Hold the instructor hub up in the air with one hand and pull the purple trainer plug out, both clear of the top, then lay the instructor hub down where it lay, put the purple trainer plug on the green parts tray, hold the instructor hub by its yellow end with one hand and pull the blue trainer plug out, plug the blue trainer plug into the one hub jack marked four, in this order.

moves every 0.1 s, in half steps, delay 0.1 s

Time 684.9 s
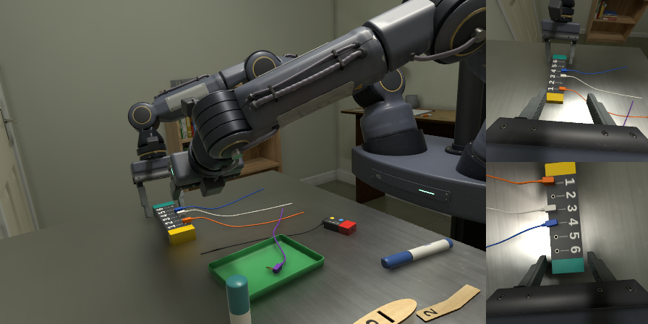C516 R445580445516593467410500457070e509504485 L470554407467562571591500541070e564490370

R502496502500500500460
R502498502500500500460
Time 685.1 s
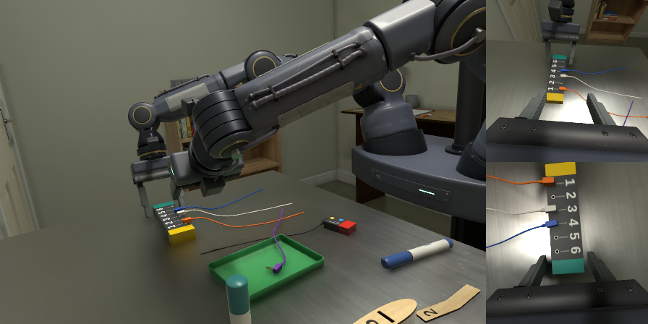C516 R445580445516593467410500457070e509504485 L470554407467562571591500541070e564490370

R504498502500500500460
R504498500
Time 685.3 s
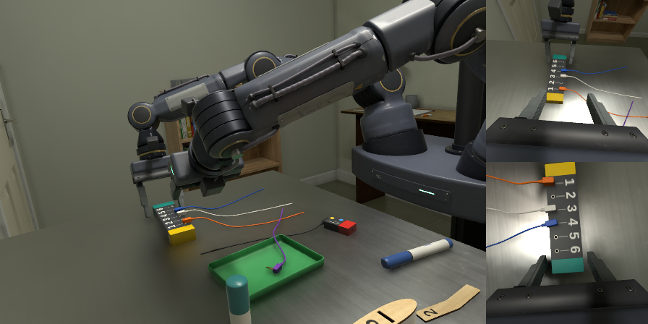C516 R445580446516593466410500457062e509504485 L470554407467562571591500541070e564490370

R504498500500500500460
R504498500500500500460
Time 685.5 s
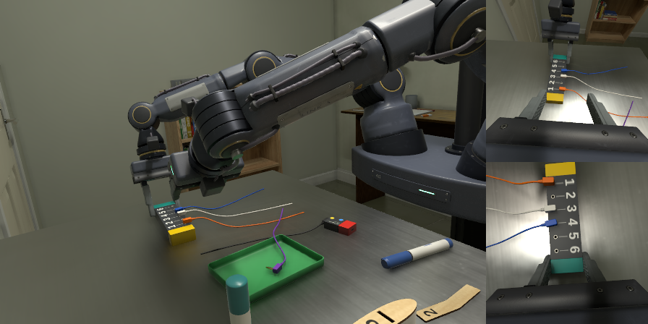C516 R445580445516593466410500457050e509504485 L470554407467562571591500541070e564490370

R504498502500500500490
R504498502500506500490
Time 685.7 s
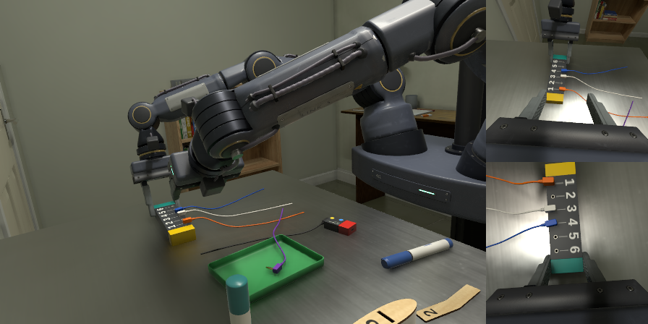C516 R445580445516593466410500457050e509504485 L470554407467562571591500541070e564490370

R504500504500512500490
R504500504500520500500
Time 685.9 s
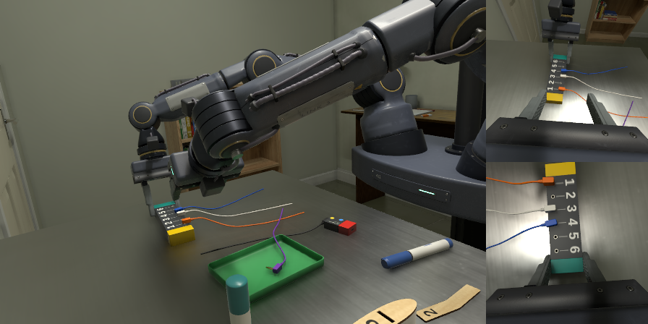C516 R445580446514593466408500461050e509502485 L470554407467562571591500541070e564490370

R505500505500524500500
R505500505500528500500
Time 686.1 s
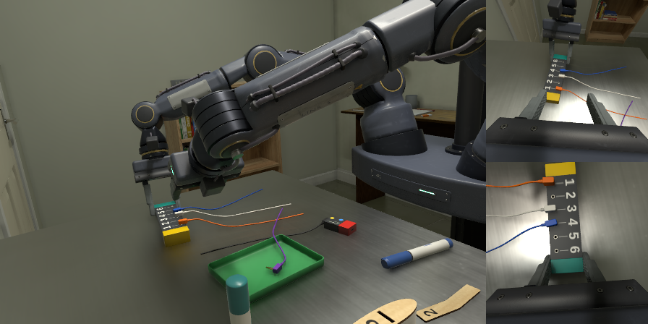C516 R445580446511593465405500469050e510499486 L470554407467562571591500541070e564490370

R505500505500528500500
R505500505500528500500
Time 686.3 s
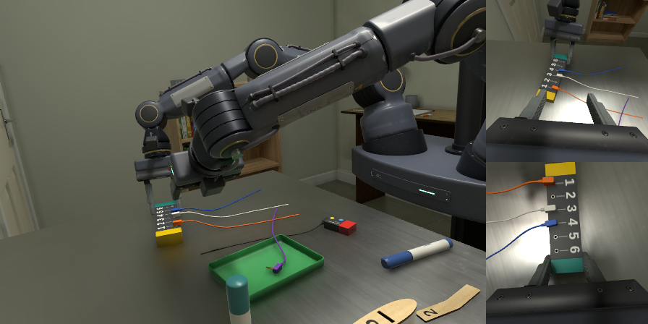C516 R445580447508593464403500477050e510497487 L470554407467562571591500541070e564490370

R505500505500526500500
R504500504500522500500 L502498500
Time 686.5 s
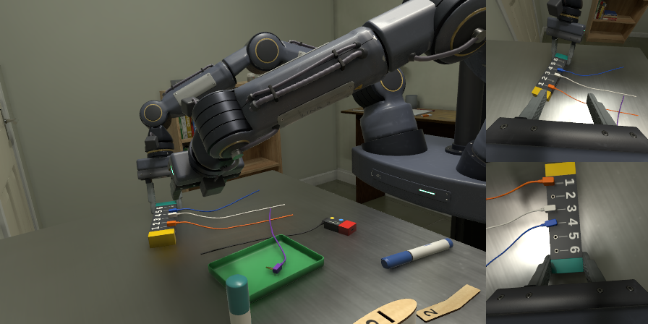C516 R445580447505593463401500487050e512493487 L470554407467562571591500541070e564490370

R504500504500516500520
R504500502500510500500
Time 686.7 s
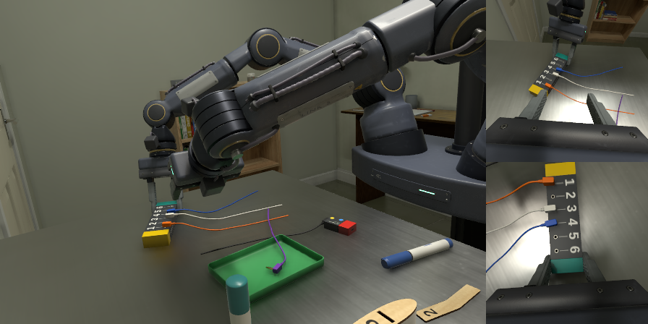C516 R445580447502593463400500495050e512491488 L470554407467562571591500541070e564490370

hold
hold
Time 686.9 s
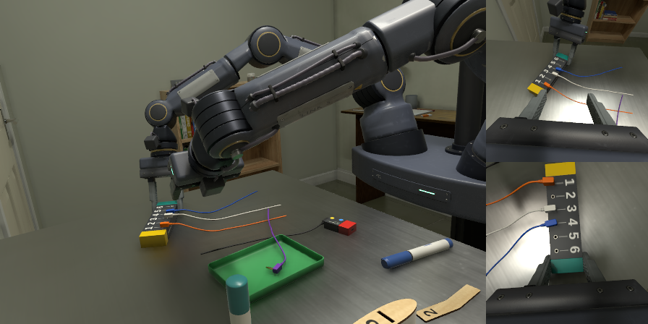C516 R445580448501593463400500498061e513490488 L470554407467562571591500541070e564490370

hold
hold
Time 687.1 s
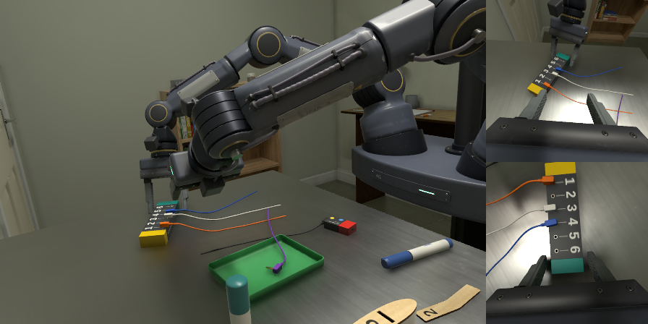C516 R445580448501593463400500497070e513490488 L470554407467562571591500541070e564490370

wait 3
R501482510504500502500
R502464518510500501500
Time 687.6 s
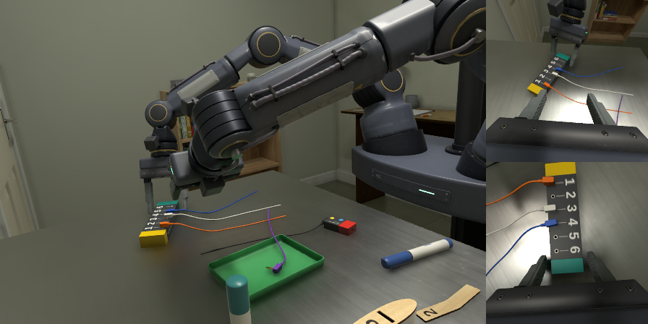C516 R445580448501593463400500497070e513489488 L470554407467562571591500541070e564490370

R507438527514500500500
R516424530516500500500
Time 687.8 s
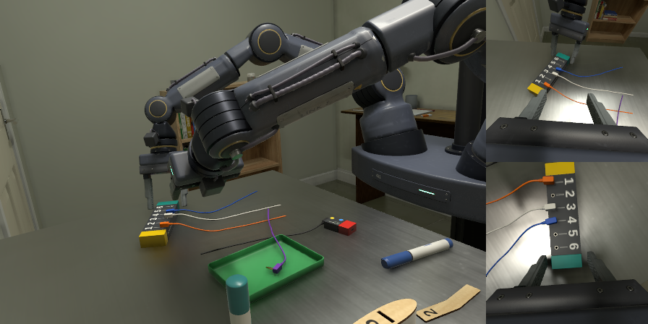C516 R445575450501594467400500497070e515485487 L470554407467562571591500541070e564490370

R526412531514500500500
R533414526510500499500
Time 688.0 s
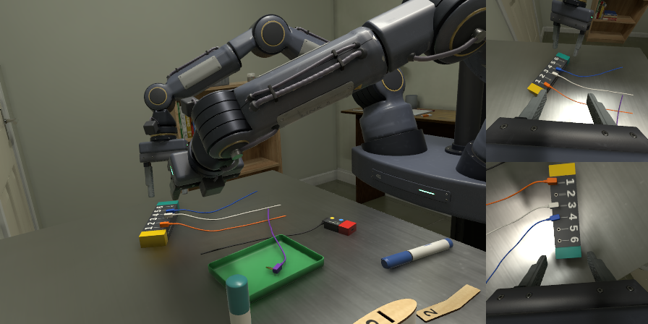C516 R446569453500596471400500497070e517482487 L470554407467562571591500541070e564490370

R530430519506500499500
R523454511
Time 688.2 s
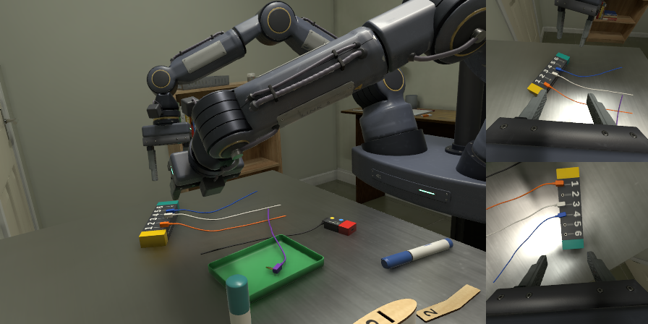C516 R450558456500597475400500497070e523472488 L470554407467562571591500541070e564490370

R513478507
hold
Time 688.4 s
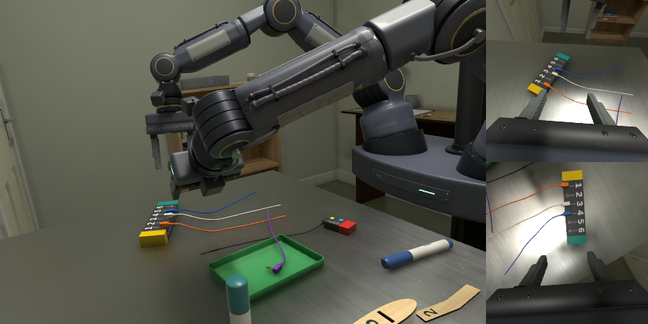C516 R452554457500597476400500497070e524470489 L470554407467562571591500541070e564490370

hold
R502498500
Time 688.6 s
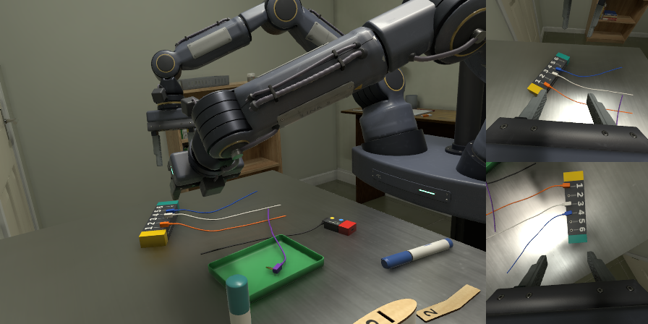C516 R452554457501597476400500497070e524470489 L470554407467562571591500541070e563490370

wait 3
R502496500
hold
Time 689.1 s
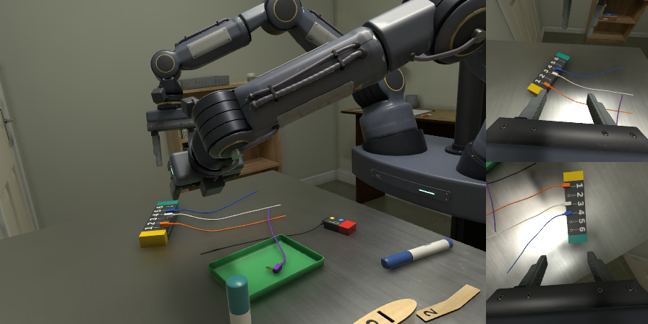C516 R452554457501597476400500497070e524470489 L470554407467562571591500541070e564490370

hold
hold
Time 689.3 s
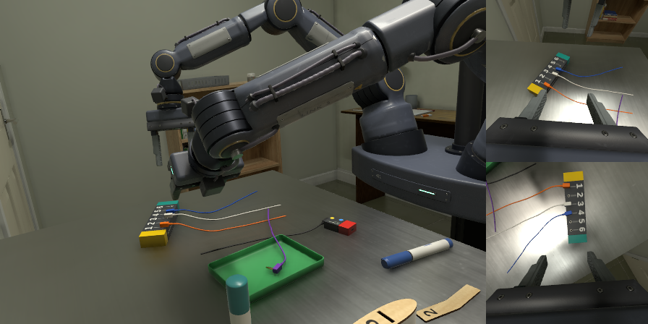C516 R452554457501597476400500497070e524470489 L470554407467562571591500541070e564490370

hold
hold
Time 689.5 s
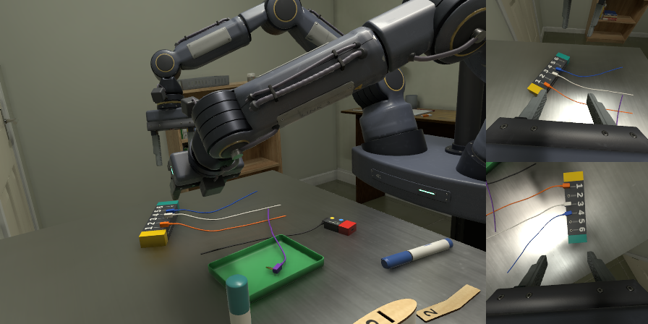C516 R452554457501597476400500497070e524470489 L470554407467562571591500541070e564490370

hold
hold
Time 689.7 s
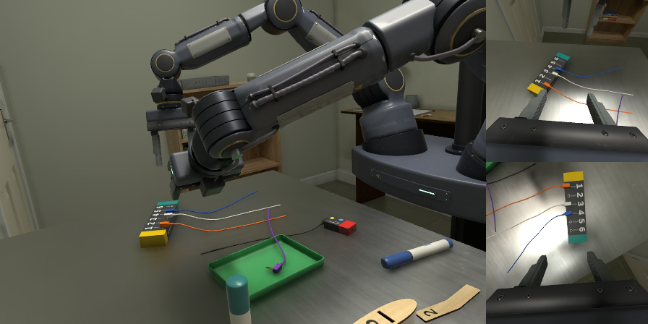C516 R452554457501597476400500497070e524470489 L470554407467562571591500541070e564490370

hold
hold
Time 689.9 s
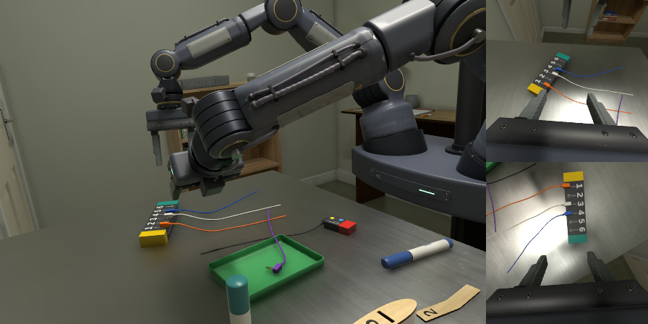C516 R452554457501597476400500497070e524470489 L470554407467562571591500541070e564490370

done
